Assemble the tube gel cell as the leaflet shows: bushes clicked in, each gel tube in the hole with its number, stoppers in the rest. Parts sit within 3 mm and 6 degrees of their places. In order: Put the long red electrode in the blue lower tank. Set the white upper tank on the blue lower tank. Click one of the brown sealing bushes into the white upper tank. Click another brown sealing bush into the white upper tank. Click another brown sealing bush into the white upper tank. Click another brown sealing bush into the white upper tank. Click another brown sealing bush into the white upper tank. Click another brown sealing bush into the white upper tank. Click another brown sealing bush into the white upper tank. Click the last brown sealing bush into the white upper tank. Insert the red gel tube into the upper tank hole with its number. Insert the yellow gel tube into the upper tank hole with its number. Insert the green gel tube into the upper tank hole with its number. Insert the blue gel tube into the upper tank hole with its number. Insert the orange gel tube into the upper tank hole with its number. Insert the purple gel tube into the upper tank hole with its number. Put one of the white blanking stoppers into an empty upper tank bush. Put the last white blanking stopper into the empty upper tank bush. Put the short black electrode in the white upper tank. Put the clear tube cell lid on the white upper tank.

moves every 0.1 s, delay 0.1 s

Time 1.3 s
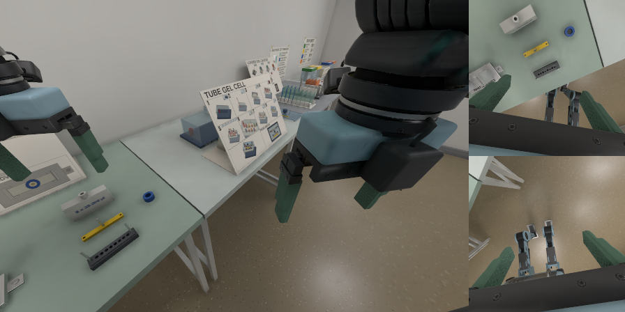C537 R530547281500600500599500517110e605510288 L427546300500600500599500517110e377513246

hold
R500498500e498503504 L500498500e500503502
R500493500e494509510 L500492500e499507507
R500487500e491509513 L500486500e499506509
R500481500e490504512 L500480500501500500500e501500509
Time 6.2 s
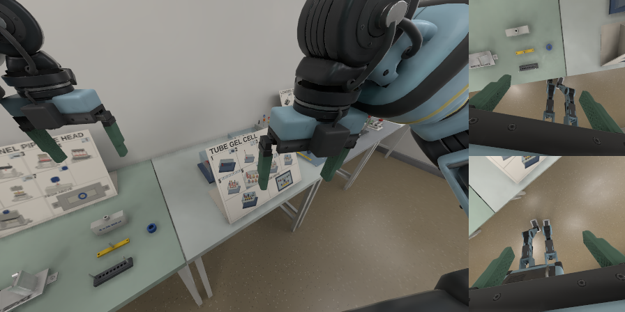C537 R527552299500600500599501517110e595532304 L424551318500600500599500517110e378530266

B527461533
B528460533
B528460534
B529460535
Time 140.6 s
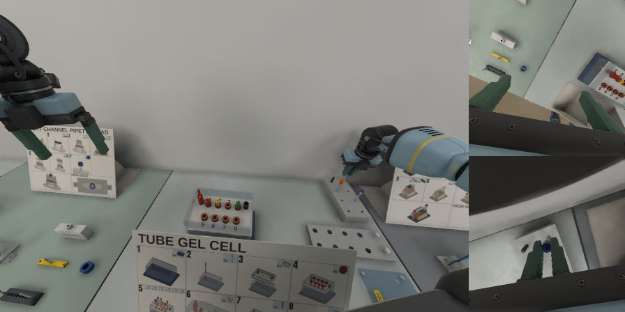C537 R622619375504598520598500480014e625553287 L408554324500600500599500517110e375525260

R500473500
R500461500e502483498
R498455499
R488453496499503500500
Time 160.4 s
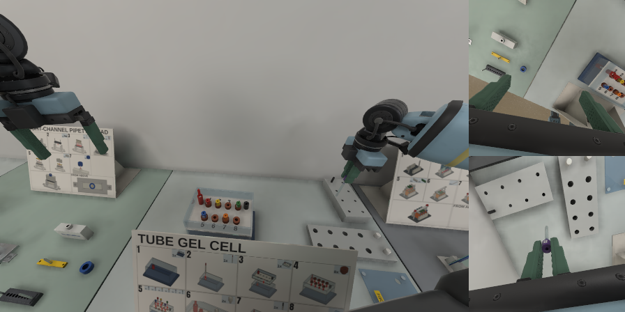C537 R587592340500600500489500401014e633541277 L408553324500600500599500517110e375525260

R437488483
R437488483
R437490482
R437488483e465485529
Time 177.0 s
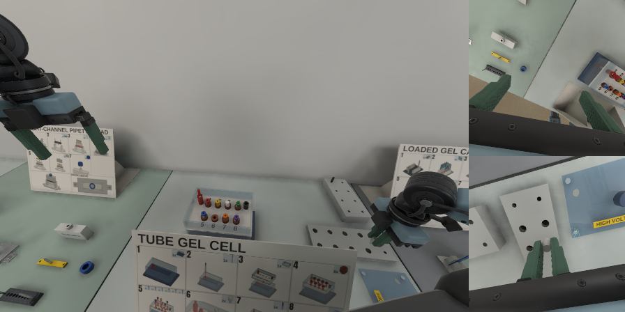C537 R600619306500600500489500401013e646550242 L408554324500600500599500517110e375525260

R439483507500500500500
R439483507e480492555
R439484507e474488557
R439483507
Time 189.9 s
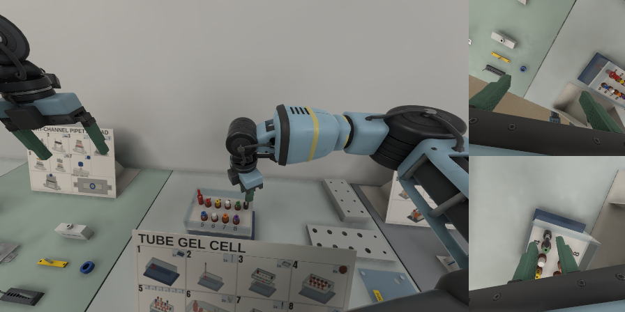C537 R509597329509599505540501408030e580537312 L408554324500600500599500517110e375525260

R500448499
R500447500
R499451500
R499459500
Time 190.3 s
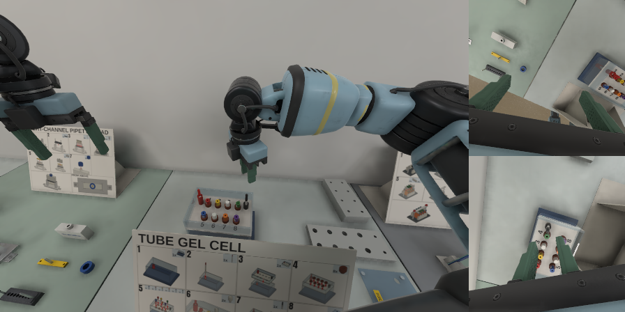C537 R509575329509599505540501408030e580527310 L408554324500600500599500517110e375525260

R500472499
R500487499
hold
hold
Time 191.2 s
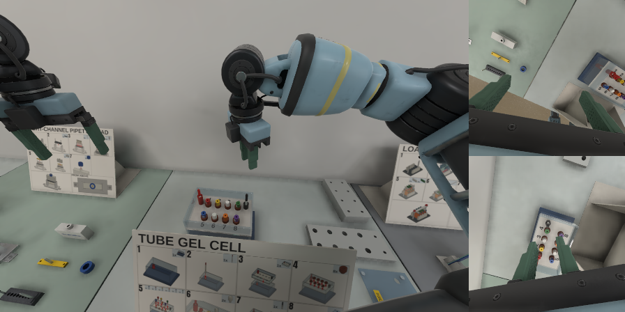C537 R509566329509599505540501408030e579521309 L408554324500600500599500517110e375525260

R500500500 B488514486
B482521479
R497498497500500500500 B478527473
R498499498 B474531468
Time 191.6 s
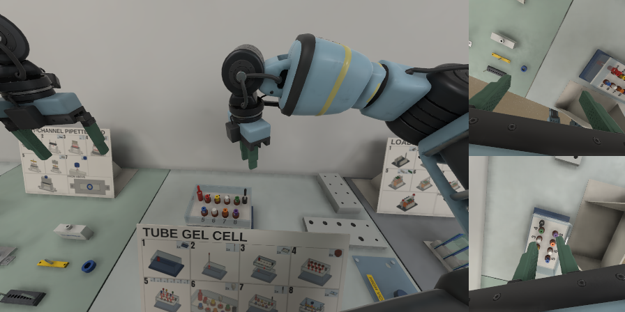C537 R509566329509599504540500408030e579521311 L408554324500600500599500517110e376525260

B472534465
B471535464
B471534465
B473532467
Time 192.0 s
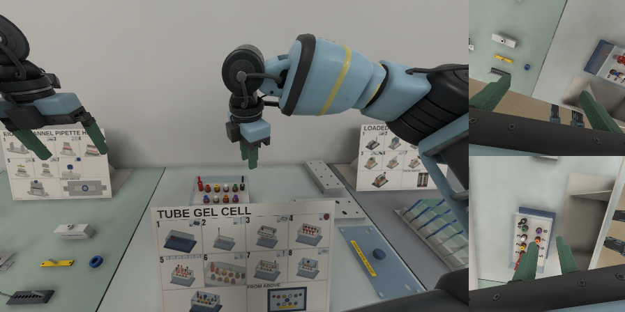C537 R509566329509600504540500408030e579521312 L408554324500600500599500517110e376525260

B477528470
B481523476
B486517483
B492510490
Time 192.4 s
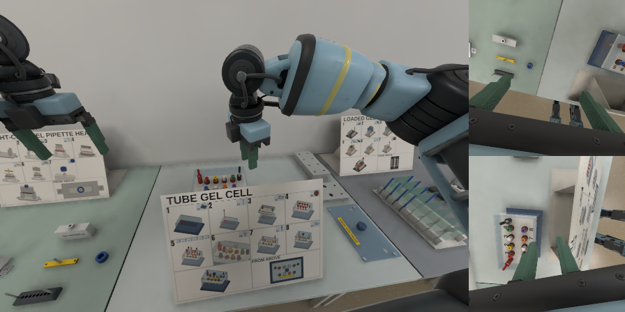C537 R509566329509599504540500408030e580521311 L408554324500600500599500517110e376525260

hold
hold
hold
hold
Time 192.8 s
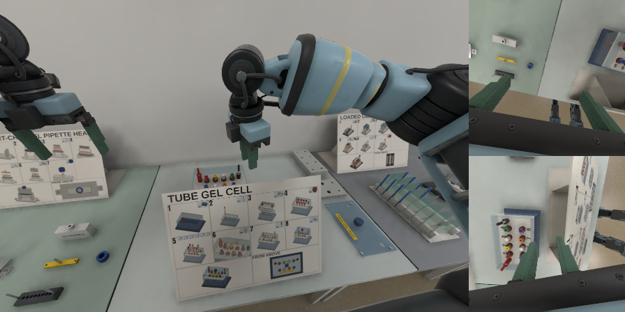C537 R509566329509600504540500408030e579521309 L408554324500600500599500517110e375525260

hold
R511503508500504500515
R524507519500509501500
R538511530501513502500
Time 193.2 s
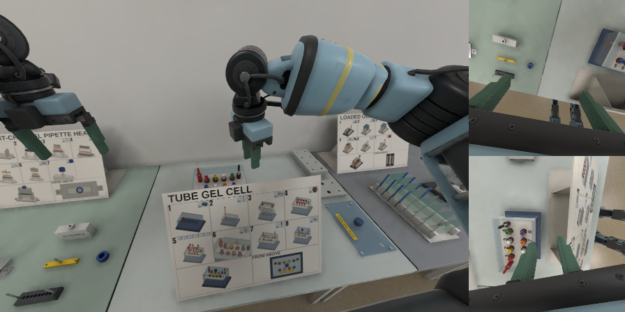C537 R513567332509599504536500407040e581521309 L408554324500600500599500517110e376525260

R546512535501516502500
R550514535501518502500
R551516533501518502500
R552518529501518502500e530512490
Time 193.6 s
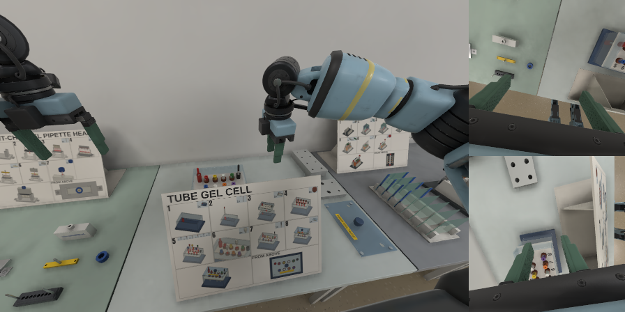C537 R532572346507600503513502401045e593527307 L408554324500600500599500517110e375525260

R555521525501519502500e530511488
R556524518501520502500
R556526511501520502500
R555530503500520501500
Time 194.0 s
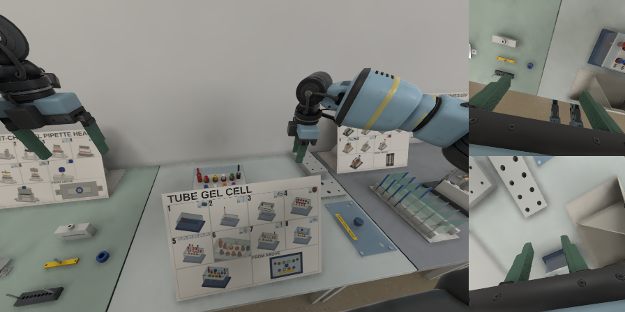C537 R555582356504600502484503401045e607533301 L408554324500600500599500517110e375525260

R554531496500520501500
R552533489500519502500
R550534483500518502500
R547535476500517501500
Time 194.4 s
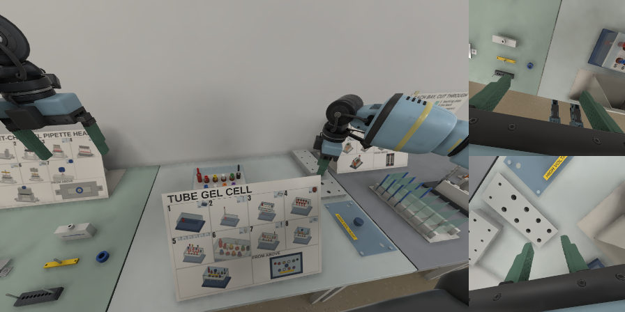C537 R578595353502600501456502410045e621540292 L408554324500600500599500517110e375525260

R544535472500517501500
R542535469500516501500
R542536466500515501500
R540535465499515501500
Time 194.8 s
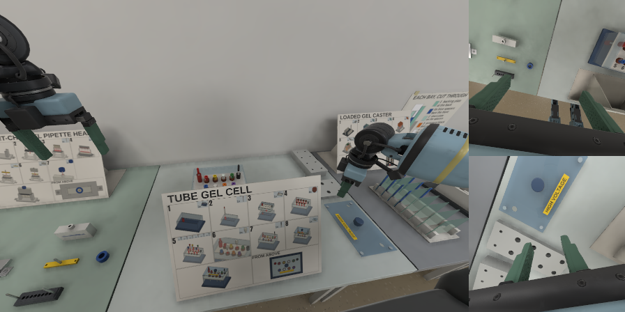C537 R597611341501600501435501424045e634547276 L408554324500600500599500517110e375525260

R539534467499514501500
R529530475500511501500
R519525483500507501500
R509515492
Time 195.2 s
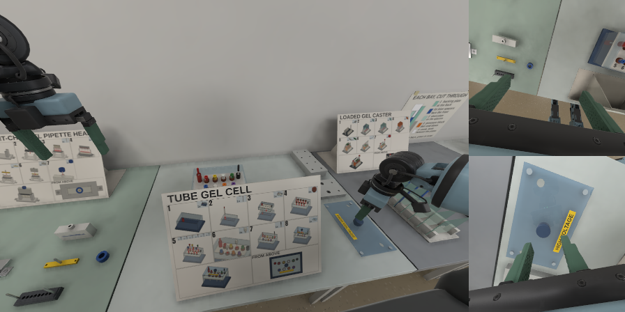C537 R612624329500600500422500437045e642550261 L408554324500600500599500517110e375525260

R503505498500501500500
hold
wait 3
R500500501
hold
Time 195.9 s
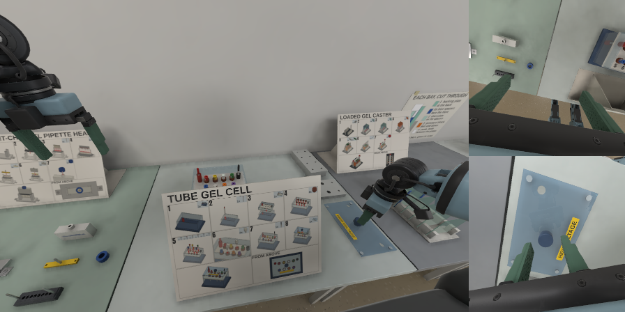C537 R613627327499600500421500438045e642551258 L408554324500600500599500517110e375525260

hold
hold
R500509502
R500517504
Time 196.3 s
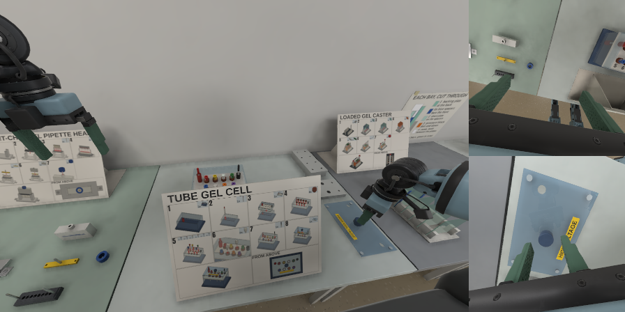C537 R613627328499600500421500438045e642551259 L408554324500600500599500517110e375525260

R500521503
R500520502500500499500
R500512500
hold
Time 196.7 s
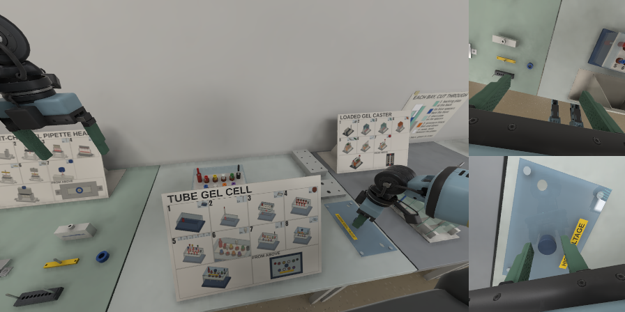C537 R613636329500600500421500438045e641552262 L408554324500600500599500517110e375525260

hold
hold
R500500501500500500460
R500500501500500500460
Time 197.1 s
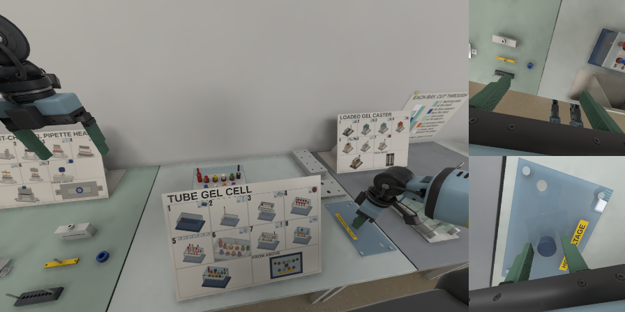C537 R613636329500600500421500438043e641553262 L408554324500600500599500517110e375525260

R500500500500500500464
hold
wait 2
R500498500
R499486500
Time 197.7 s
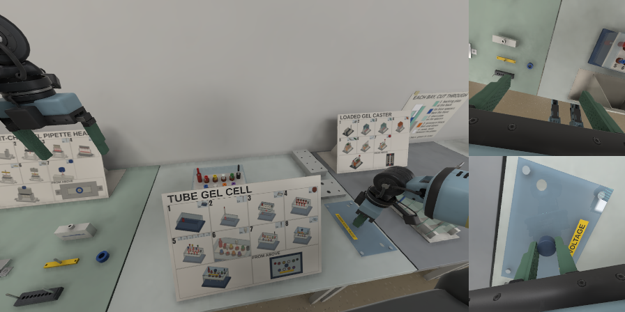C537 R613636329500600500421500438027e641553262 L408554324500600500599500517110e375525260

R498471501
R495459504500498501500
R490453510500496501500
R478457522500491500500e491490523
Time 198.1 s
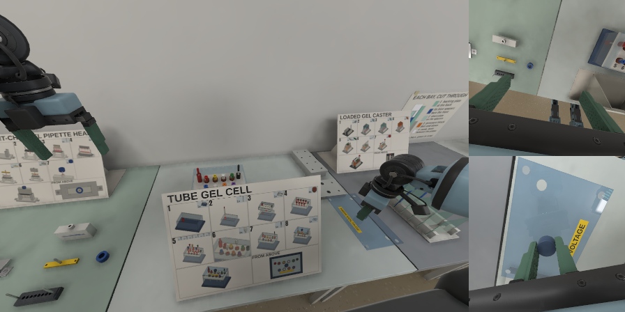C537 R612623330499600500422500437027e642551260 L408554324500600500599500517110e375525260

R466466534500486499500e483488538
R459472542500483499500
R457476542500483500500
R456477542500483500500
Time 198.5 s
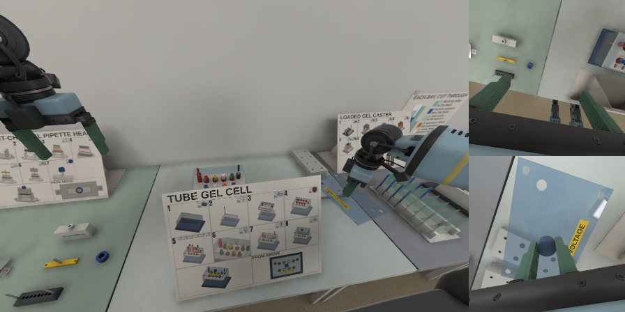C537 R597608344500600500437500422027e636547274 L408554324500600500599500517110e375525260

R455477541500482500500
R452477538501481500500
R448478534501480500500e457488537
R445480529501480500500e454488535
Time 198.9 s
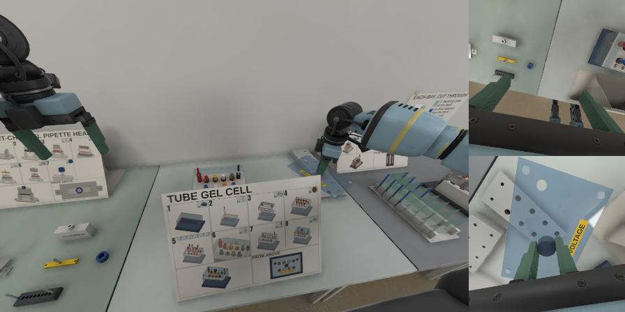C537 R577599361500600500461500408027e620543293 L408554324500600500599500517110e375525260

R443481524500479500500e453489529
R441484517500479500500
R438485512501479500500
R437490504501479500500
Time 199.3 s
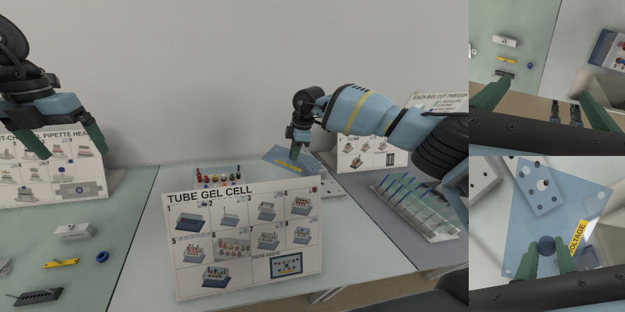C537 R552592370500600500491500400027e600538306 L408554324500600500599500517110e375525260

R436491498500479500500
R436493492500479500500
R437496487500479500500
R439498482500480500500
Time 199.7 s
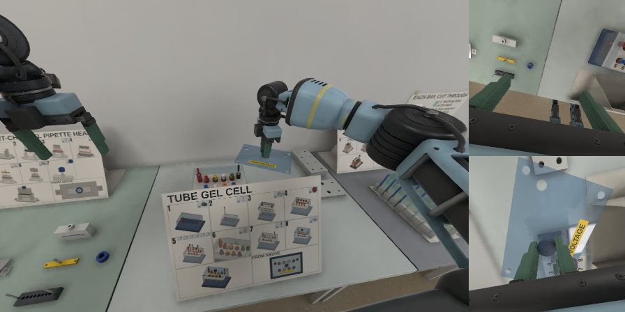C537 R525589369500600500523500403027e580537312 L408554324500600500599500517110e375525260

R439499479500481500500
R440500477500482500500
R441500477500482500500
R452501481500485500500e464498498
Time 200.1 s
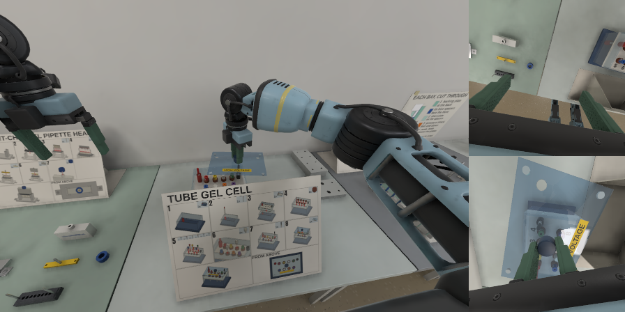C537 R498589359500600500549500413027e563537314 L408554324500600500599500517110e375525260

R464502486500489500500e474497496
R482501493
hold
R501499500500500501500
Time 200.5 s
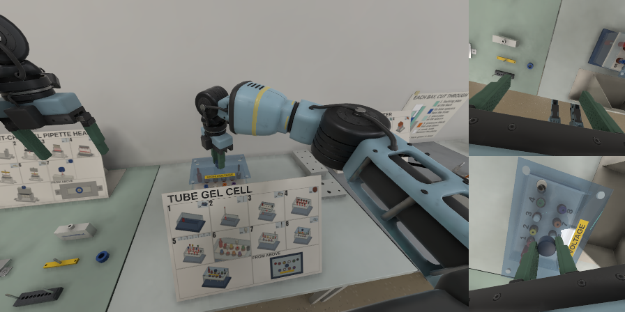C537 R486589354500600500560500420027e551536313 L408554324500600500599500517110e375525260

hold
hold
R498505501500500499500
R496512502
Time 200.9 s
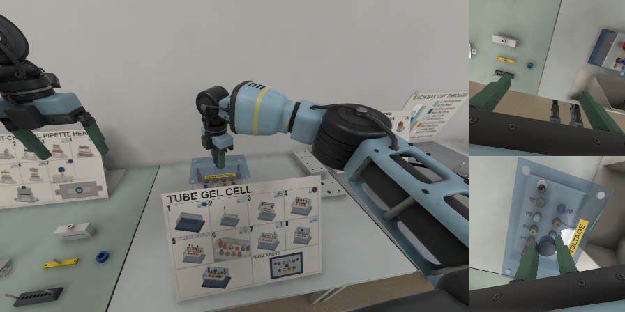C537 R486589354499600500560500420027e552536313 L408554324500600500599500517110e375525260

R496516502
R499517501
R500519500
R501519500
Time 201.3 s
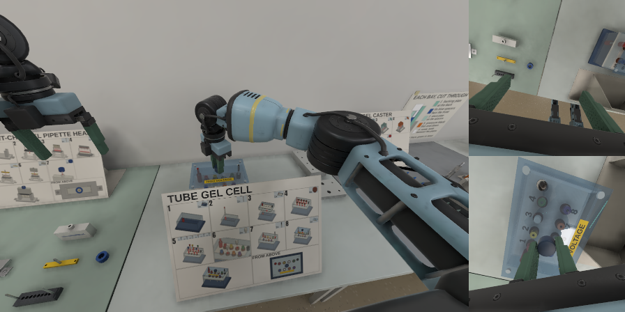C537 R485596355500600500560500420027e550539313 L408554324500600500599500517110e375525260

R500515500
R500510500
R500505500
hold
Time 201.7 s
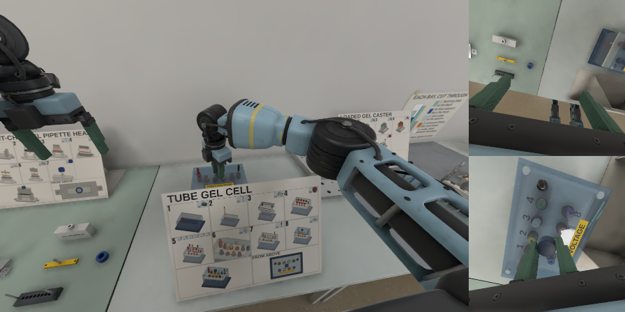C537 R485602355500600500560500420027e550543314 L408554324500600500599500517110e375525260

hold
hold
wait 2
R500503500500500500518
hold
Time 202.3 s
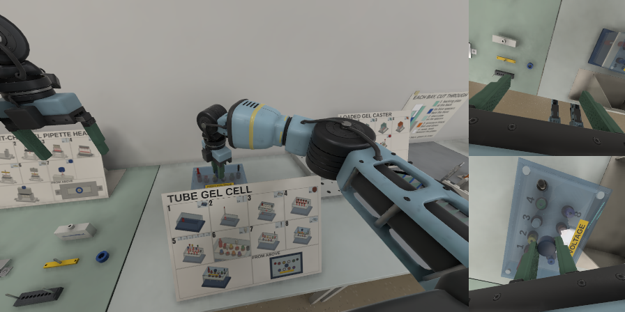C537 R485602355500600500560500420027e550543314 L408554324500600500599500517110e375525260

hold
hold
R500492500
R500479500
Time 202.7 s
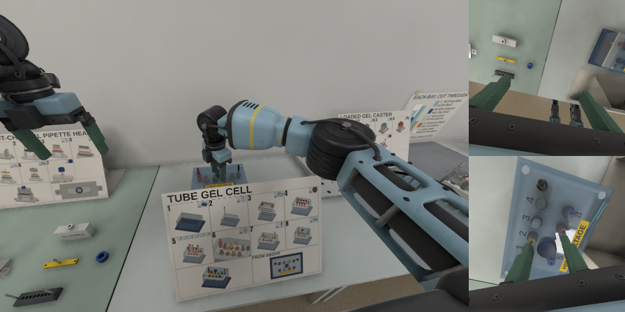C537 R485602355500600500560500420045e550543314 L408554324500600500599500517110e375525260

R503464495
R508454486
R512455480
R512462480
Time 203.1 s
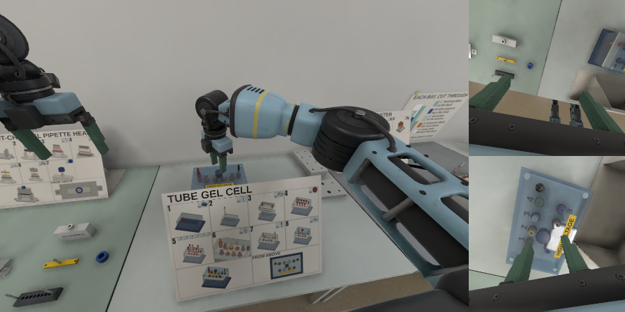C537 R486589352500600500560500420045e553536313 L408554324500600500599500517110e375525260

R509475485
R504489494
hold
hold
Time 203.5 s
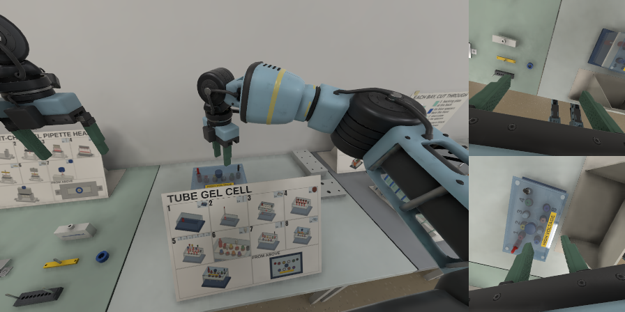C537 R490577346500600500560500420045e559530313 L408554324500600500599500517110e375525260

hold
hold
R500501499
hold
hold
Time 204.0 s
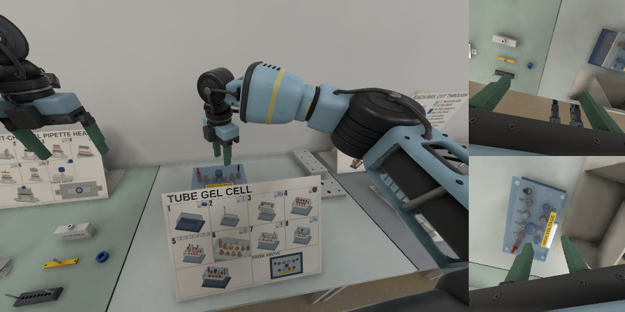C537 R490577346500600500560500420045e559530313 L408554324500600500599500517110e375525260

hold
hold
hold
hold
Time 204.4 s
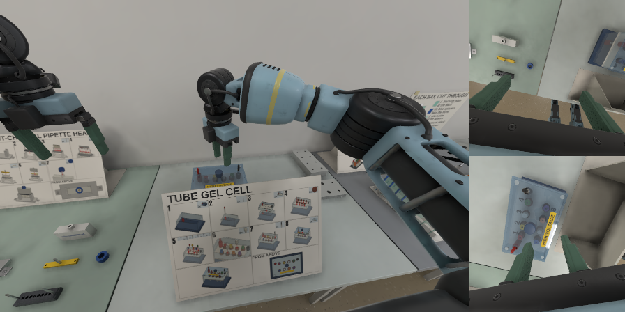C537 R490577346500600500560500420045e559530313 L408554324500600500599500517110e375525260

hold
hold
hold
hold
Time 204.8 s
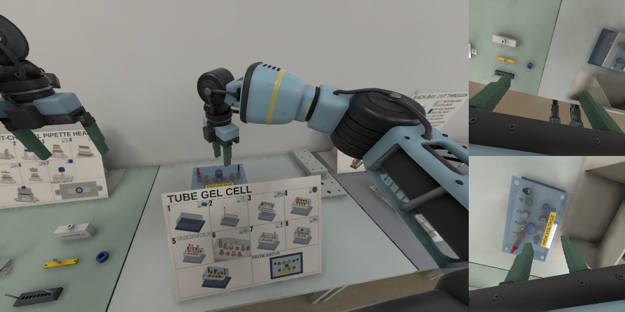C537 R490577346500600500560500420045e559530313 L408554324500600500599500517110e375525260

done
